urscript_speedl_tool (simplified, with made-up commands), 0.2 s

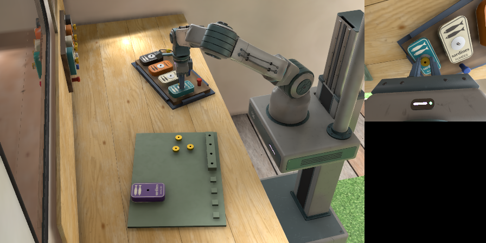R -14 1107 1492, 0 100 -1, -12 1 99, 22. Base. Camera 1174, -1 66 75, 100 1 0

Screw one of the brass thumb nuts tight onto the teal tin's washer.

speedl(in_tool([0.000, 0.000, 0.000, 0.01, 0.03, 0.67]), a=5)
rq_move(212)
set_base([0.000, 0.000, 0.00])
